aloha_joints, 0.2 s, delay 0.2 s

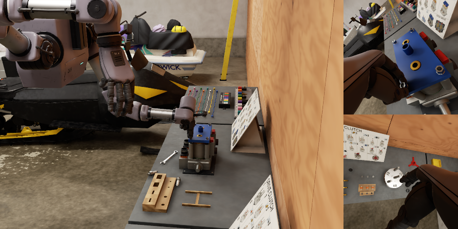R joints 1 118 97 -71 82 -137, 376 -456 1452, -40 23 -89, 71 -54 -46, 96, tips 15 -12 123, 26 105 124, 5 106 125, -16 106 122, -40 102 103. L joints 18 2 68 -35 -91 98, 483 391 992, 0 -1 -100, 14 -99 1, 5, tips 15 -36 124, 21 -58 125, 5 -53 124, -11 -40 63, -27 -38 57. Torso joints 698. Base. Camera 692 -1421 1753, -16 93 -33, 99 16 -2
[0.314, 0.029, 1.190, -0.602, -1.595, 1.710, 0.05, 0.015, -0.036, 0.124, 0.021, -0.058, 0.125, 0.005, -0.053, 0.124, -0.011, -0.040, 0.063, -0.027, -0.038, 0.057, 0.012, 2.065, 1.696, -1.230, 1.431, -2.398, 1.00, 0.015, -0.012, 0.123, 0.026, 0.105, 0.124, 0.005, 0.106, 0.125, -0.016, 0.106, 0.122, -0.040, 0.102, 0.103, 0.698, 0.000, 0.000, 0.000]

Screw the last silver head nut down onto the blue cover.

[0.061, 0.135, 1.534, -0.346, -1.148, 0.878, 0.00, 0.017, -0.051, 0.119, 0.020, -0.048, 0.122, 0.005, -0.050, 0.123, -0.011, -0.040, 0.060, -0.027, -0.038, 0.054, 0.011, 2.066, 1.695, -1.229, 1.429, -2.398, 1.00, 0.015, -0.012, 0.123, 0.026, 0.105, 0.124, 0.005, 0.106, 0.125, -0.016, 0.106, 0.122, -0.040, 0.102, 0.103, 0.698, 0.000, 0.000, 0.000]
